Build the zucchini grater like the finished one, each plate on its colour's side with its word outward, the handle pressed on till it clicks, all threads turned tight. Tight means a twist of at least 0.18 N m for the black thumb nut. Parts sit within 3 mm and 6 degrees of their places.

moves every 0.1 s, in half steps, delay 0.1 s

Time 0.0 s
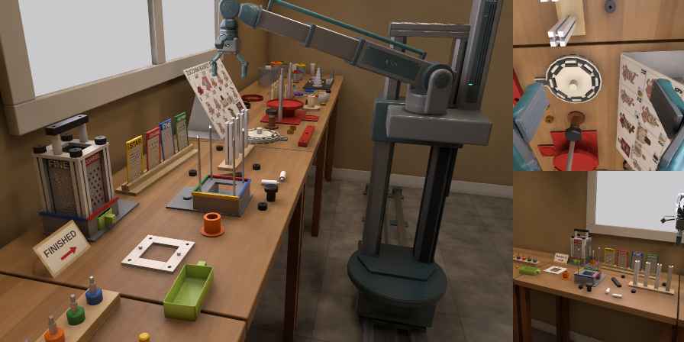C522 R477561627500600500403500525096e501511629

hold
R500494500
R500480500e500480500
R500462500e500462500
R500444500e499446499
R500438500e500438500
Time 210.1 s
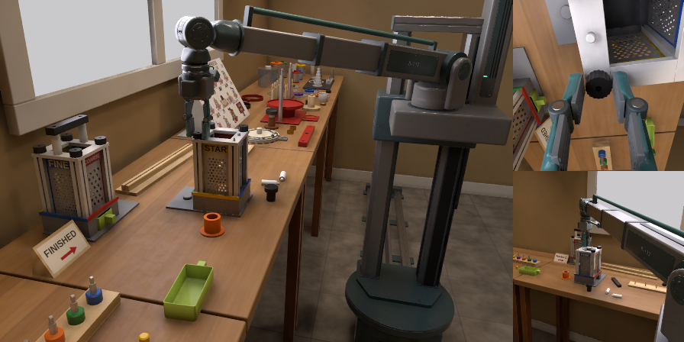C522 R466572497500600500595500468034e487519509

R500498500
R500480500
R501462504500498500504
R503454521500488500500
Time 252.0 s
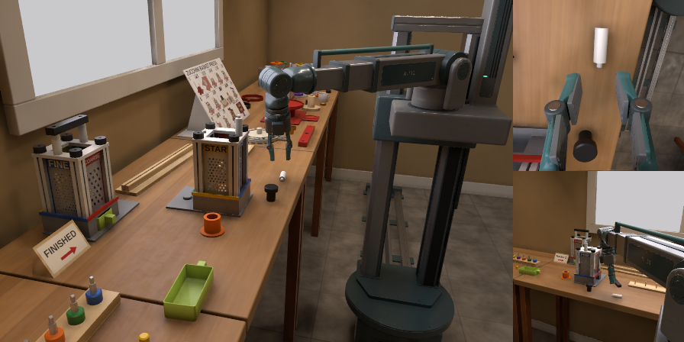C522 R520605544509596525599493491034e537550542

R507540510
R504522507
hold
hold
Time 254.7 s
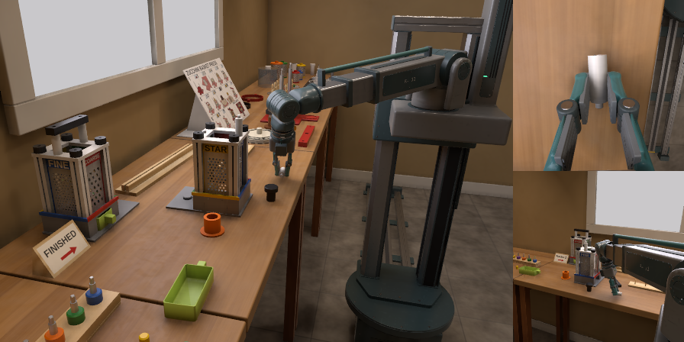C522 R522616549504595531599501484017e541560543

R443378471437502529500
R432366465431504531500
R422362460431506531500
R417364457431510529500
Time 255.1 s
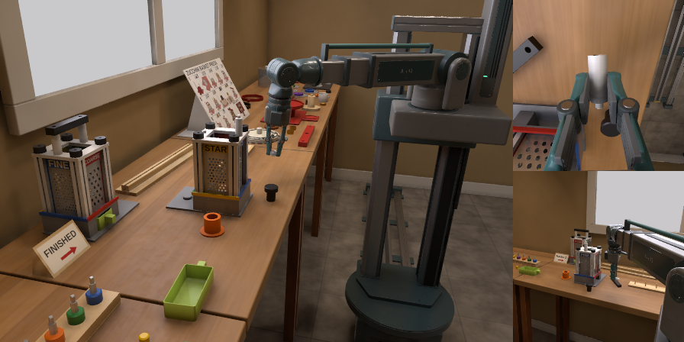C522 R513597544491600499598509482017e542542555

R411366451430512527500
R407370444428514526500
R403378434427514524500
R398394420424514521500
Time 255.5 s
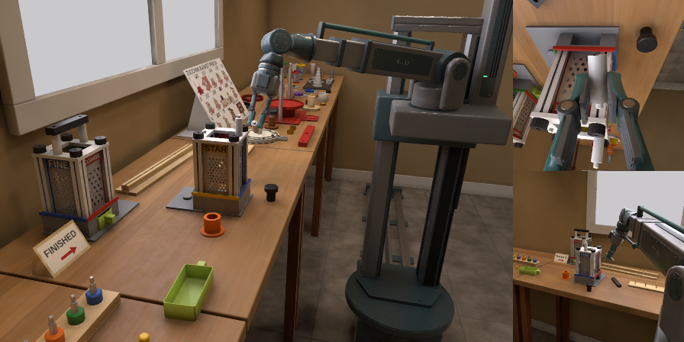C522 R499575536474589461595515471017e537528566

R396416408423512520500
R396450403423512517500
R402484406429510514500
R417512422439508510500
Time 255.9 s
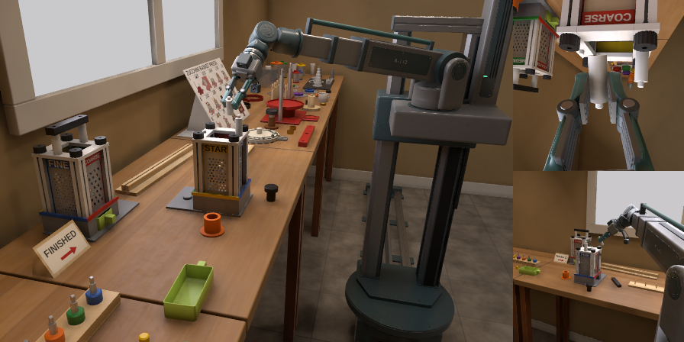C522 R483559522462561431591510459017e528528568

R434528441453506508500
R460538466472504505500
R479540484
R495528494
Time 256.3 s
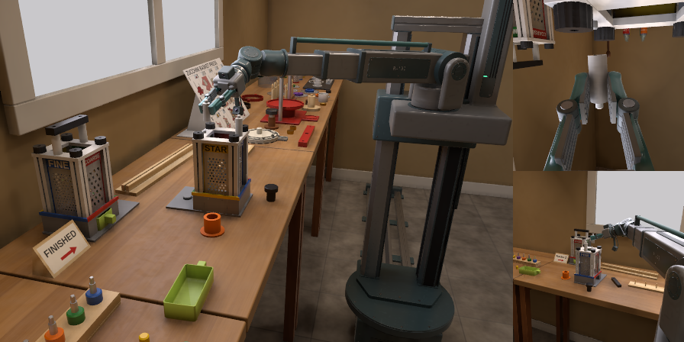C522 R471562510457536417589501454017e519542564

hold
hold
R500502500
hold
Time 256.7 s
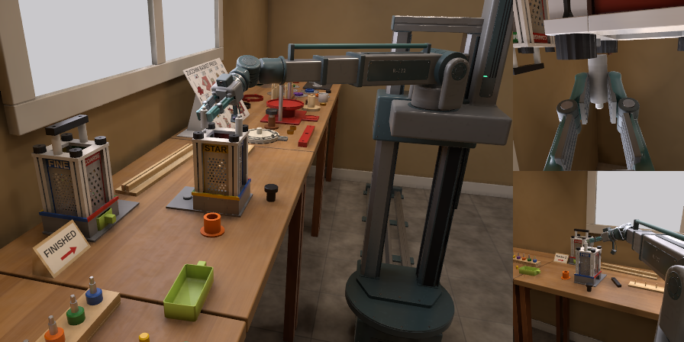C522 R470565510456535417589500454017e519546564

hold
R500502500
R501506501
R501512501
R500514503
R499514501
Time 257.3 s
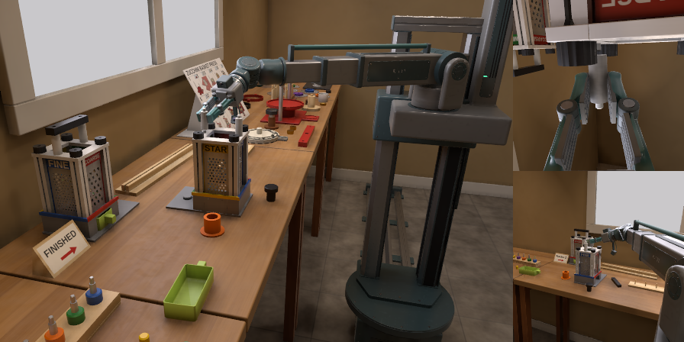C522 R470566510456535417589500454017e519546564

R500514500
R500512500
hold
hold
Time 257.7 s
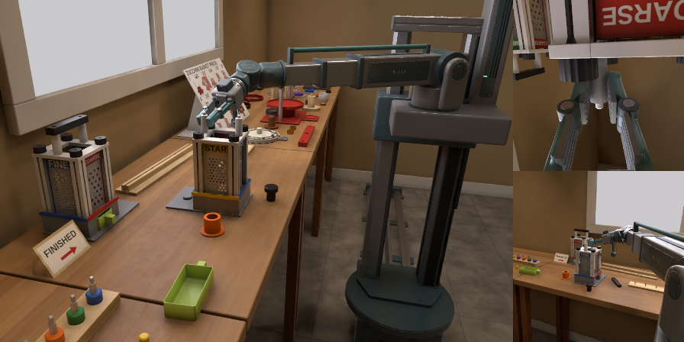C522 R470568510456534417589500454017e519548564

R500508500
R500512500
R500516500
R500520500
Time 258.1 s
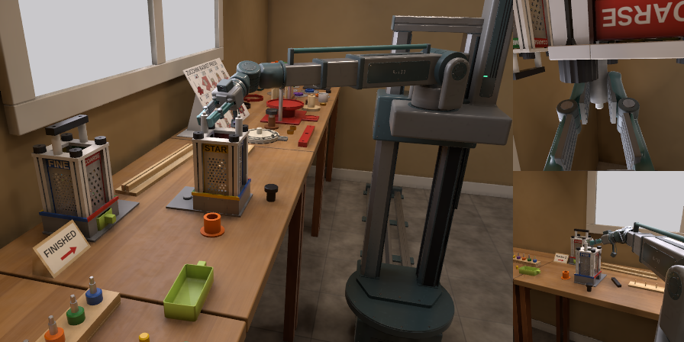C522 R470569510456533417588500453017e519549564

hold
hold
R499508499
R499498499
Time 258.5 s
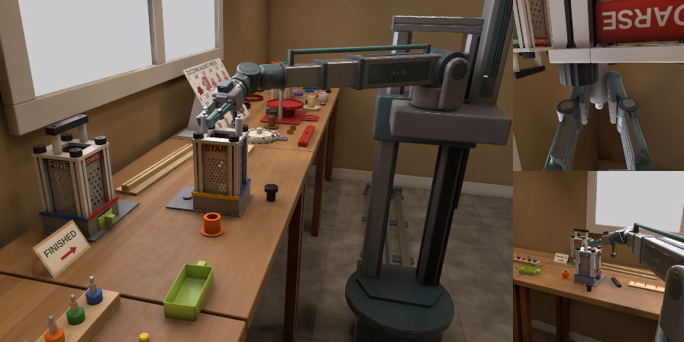C522 R470569510456532416588500453017e519550564

hold
R500496500
hold
hold
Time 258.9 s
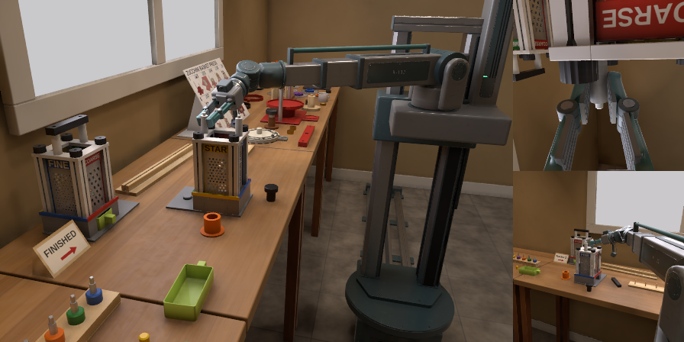C522 R470569510456535417589500454017e519549564

R500498500500500500512
hold
R500498500
hold
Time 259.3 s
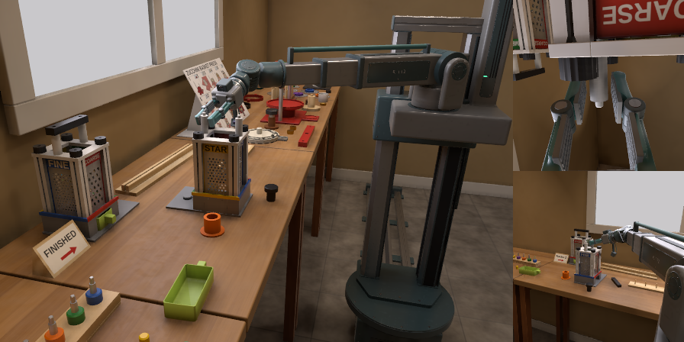C522 R470568510456535417589500454029e519548564

R505496509
R515488527
R523484542501498501510
R525482548507496505500
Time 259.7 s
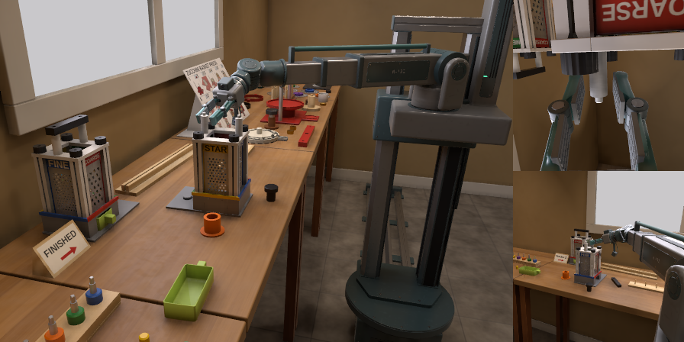C522 R471567512456535417589500454029e519548565

R522486548519492512500
R521492546535484523500
R519496550551474534500
R521502557565464541500
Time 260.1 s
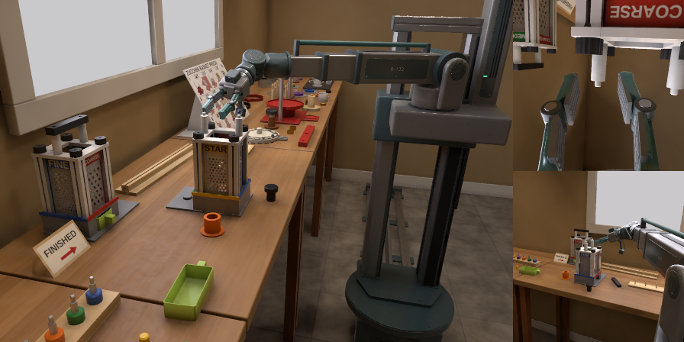C522 R475565520458542419591513460039e523543572

R520514560572456545500
R518528560573450544500
R513542559573444541500
R508556553571438538500
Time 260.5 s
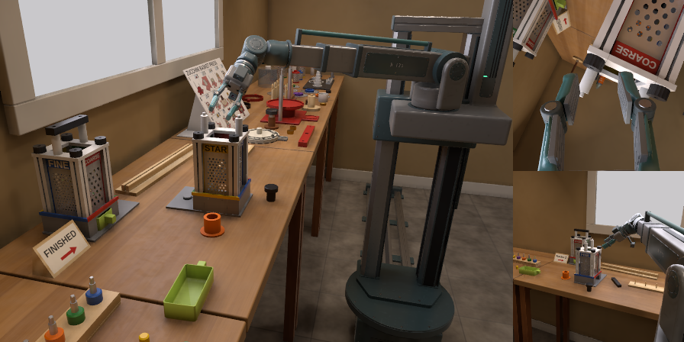C522 R478568530464562431588547496039e523535575

R505566547570434534500
R503574538567430531500
R502578534566426526500
R500582530564422522500
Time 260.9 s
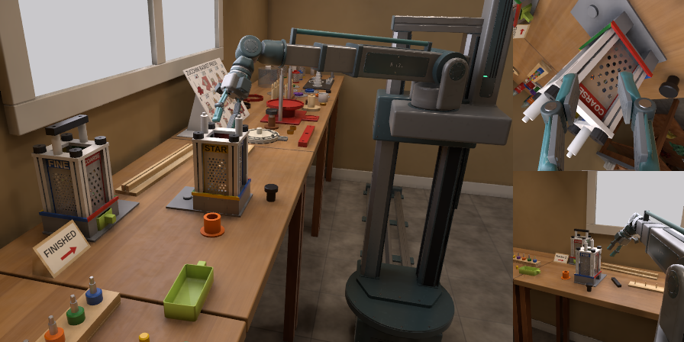C522 R479579538473580447568555548039e520535574

R499582528560418518500
R498582524558416512500
R498582524555414509500
R496578523552412503500
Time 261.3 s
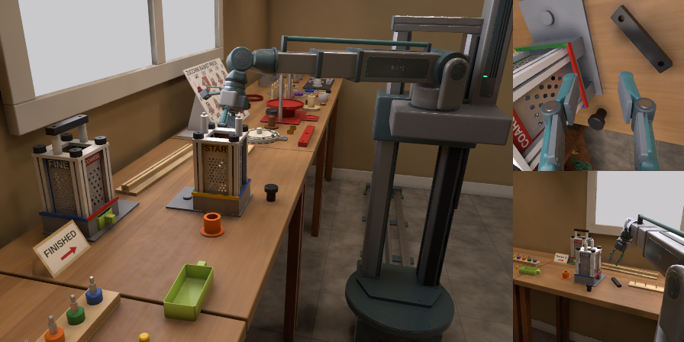C522 R479593543484593468530536589039e513540568

R496574520548414499500
R497566517543420493500
R497558514536430491500
R498548510527442491500
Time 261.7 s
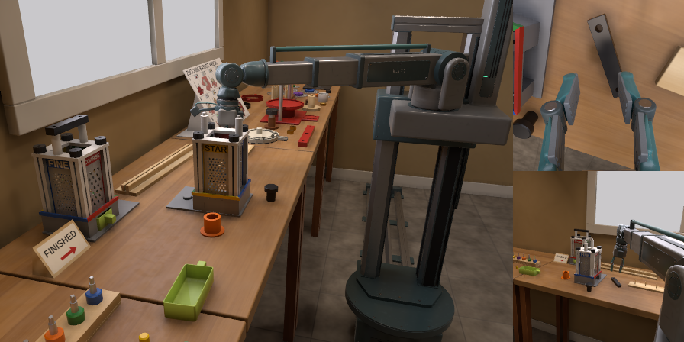C522 R478605546495599489482509598039e506547560

R498542507519458494500
R500538506510476496500
R500532503
hold
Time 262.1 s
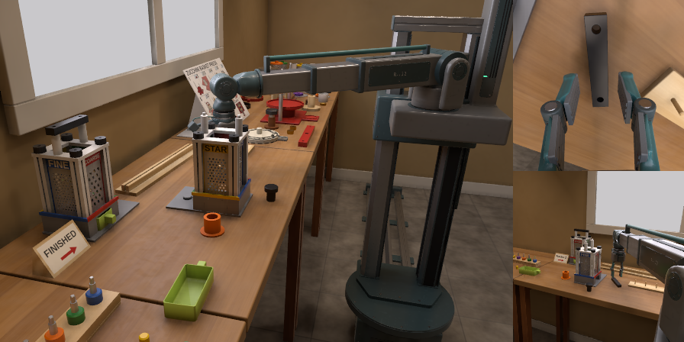C522 R478613548500600500460500592039e502554555

hold
hold
hold
R500520500
R501538499
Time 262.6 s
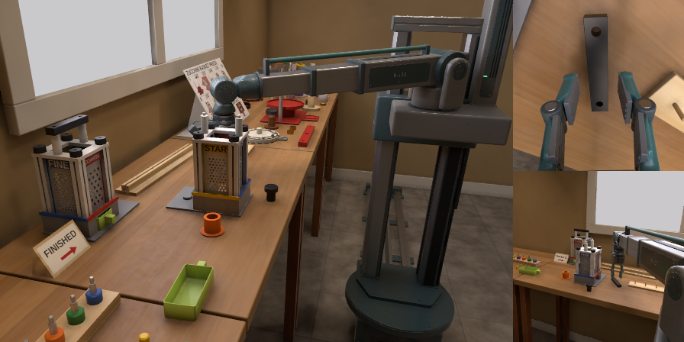C522 R478614548500600500460500591039e502556555

R501548499
R500542500
R500526500
hold
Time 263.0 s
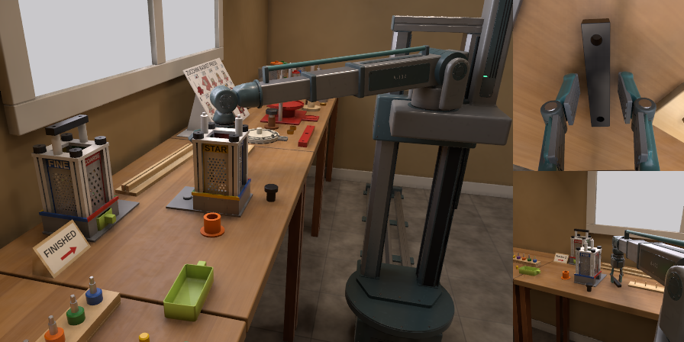C522 R478621547500600500460500592039e502561555

hold
R500500500500500500473
hold
hold
hold
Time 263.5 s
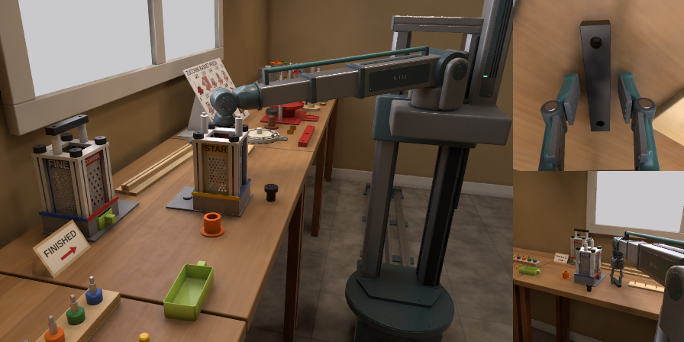C522 R478622547500600500460500592036e502563555

hold
hold
hold
hold
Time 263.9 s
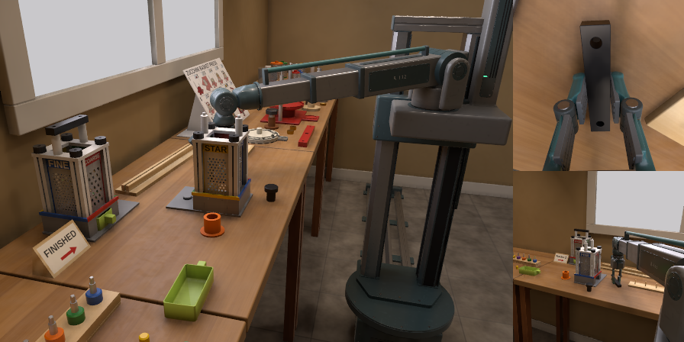C522 R478622547500600500460500592021e502563555

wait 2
R500474500
R501444499500502500500
R504404496500506500500
R507376490500512500500
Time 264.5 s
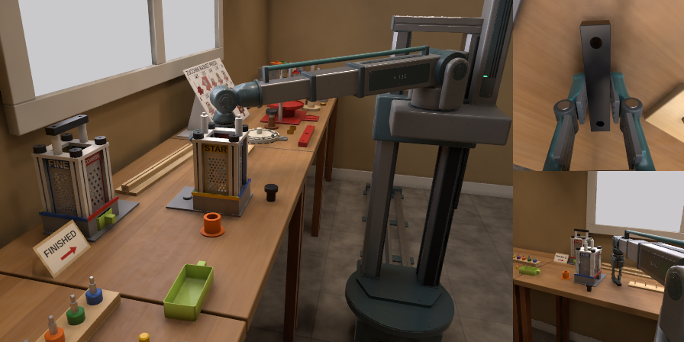C522 R478619547500600500460500592021e502560555

R512356483501520499500
R516348477501526499500
R517346468500532500500
R519348458500534500500
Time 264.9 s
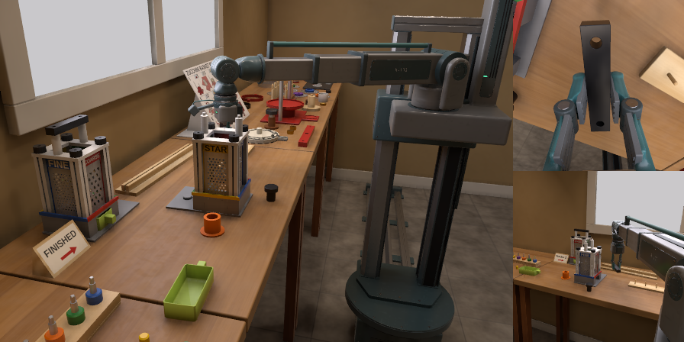C522 R480596545500600500469500595021e503540553

R515354443500536500500
R511362427500536500500
R505380403500538500500
R497400385500540500500
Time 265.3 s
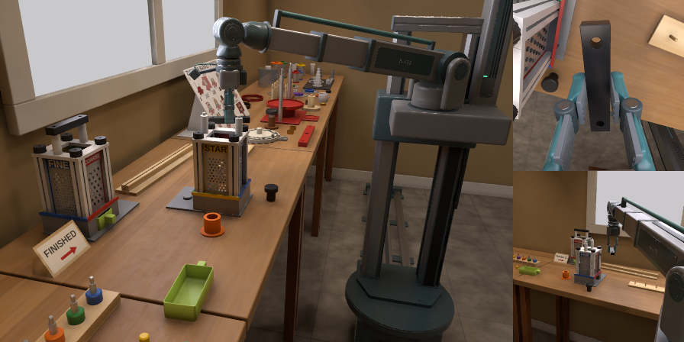C522 R482571537500600500489500599021e506519546

R489428374500538500500
R485452375499536499500
R483472390499530499500
R485488413499524499500
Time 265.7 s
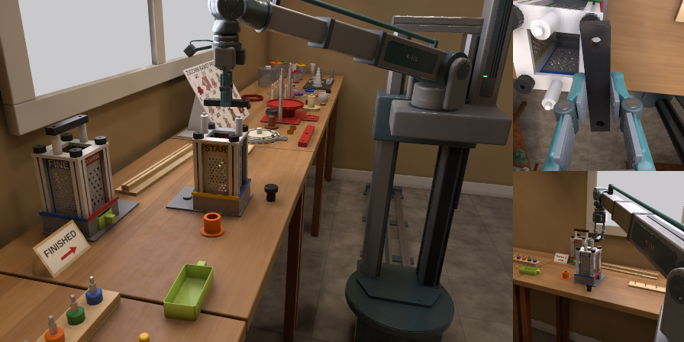C522 R482557517500600501511499599021e503506528

R491506446500516500500
R495520474
R499520493
R500512500
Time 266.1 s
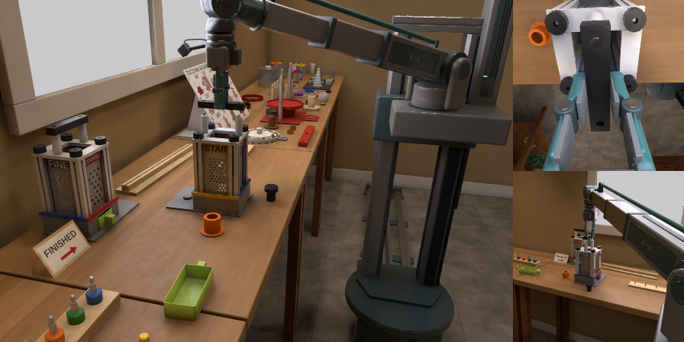C522 R480557505500600501522499597021e501506517

hold
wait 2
R500502500
R500506500
R500510500
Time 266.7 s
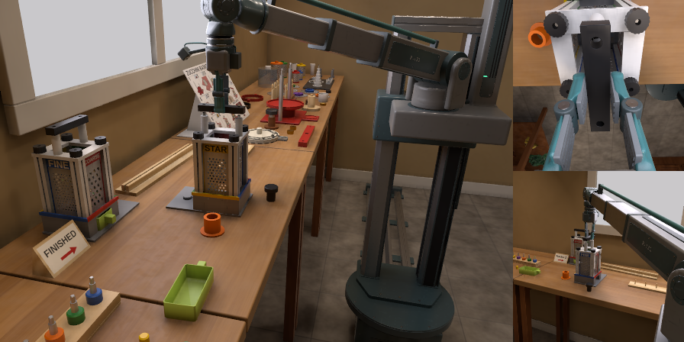C522 R480558505500600500523500597021e501507517

R499512501
R499514501
R500514500
R500512500
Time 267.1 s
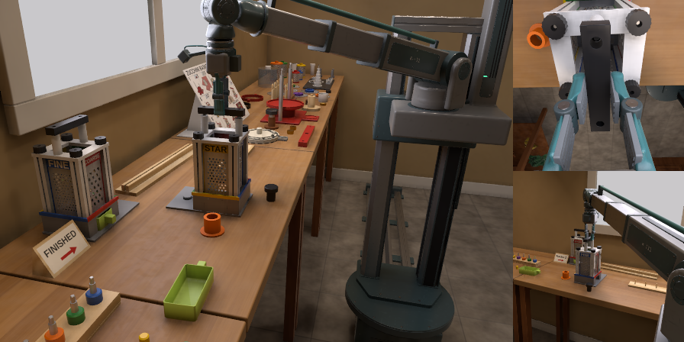C522 R480560505500600500523500597021e501509517

hold
hold
R500508500
R500514500
R500518500
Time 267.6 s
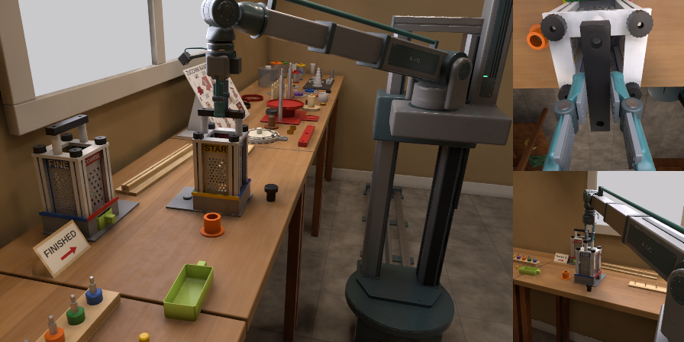C522 R480561505500600500523500597021e501510517

R500524500
R500528500
R500532500
hold
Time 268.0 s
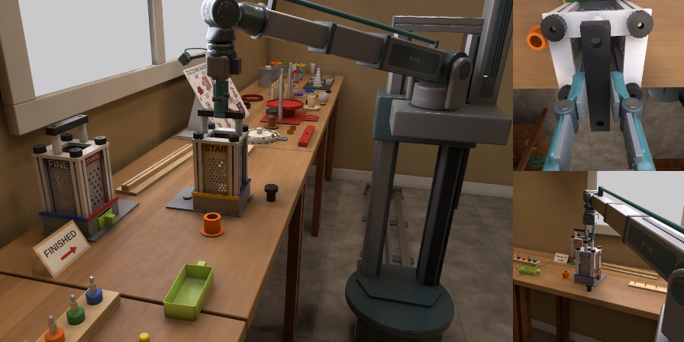C522 R480561505500600500523500597021e501510517

hold
R500522500
R500512500
R500504500
R500498500
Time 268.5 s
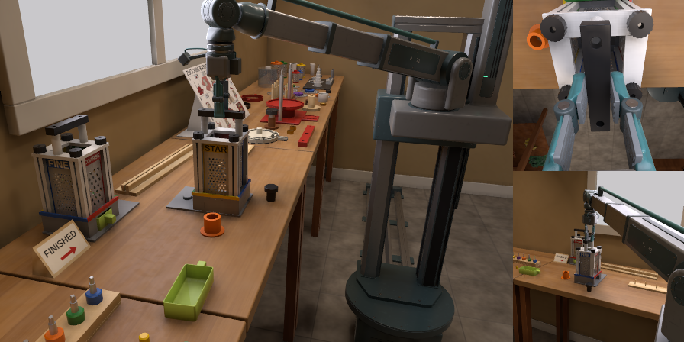C522 R480561505500600500523500597021e501510517

R500496500
hold
hold
R500496500500500500513
hold
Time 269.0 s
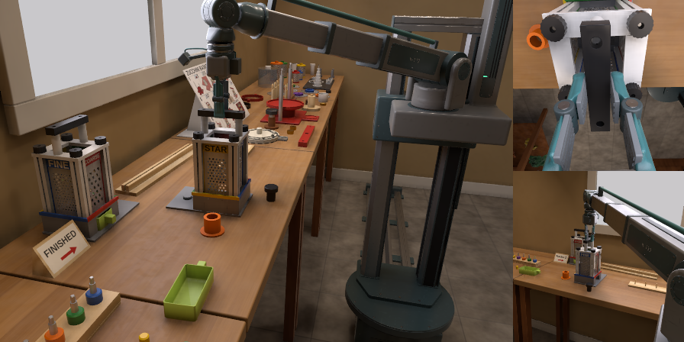C522 R480561505500600500523500597021e501510517

hold
hold
R500502500
hold
R501490501
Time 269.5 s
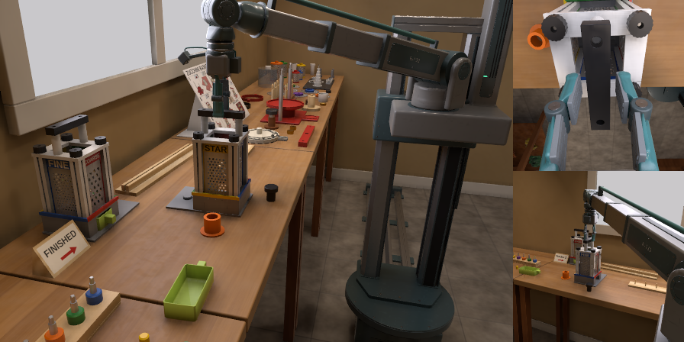C522 R479561505500600500523500597034e501509517

R500470500
R500456492501498501524
R498456477500492503500
R496464452498480507500
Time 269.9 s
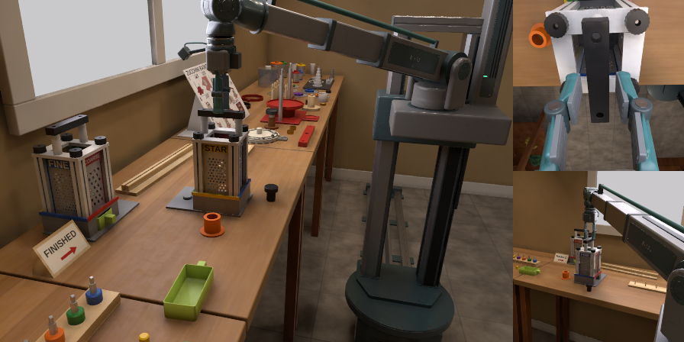C522 R480557505500600500522500597034e501506517

R493474419498468513500
R493494392498460518500
R492524374498458524500
R493560375497460530500
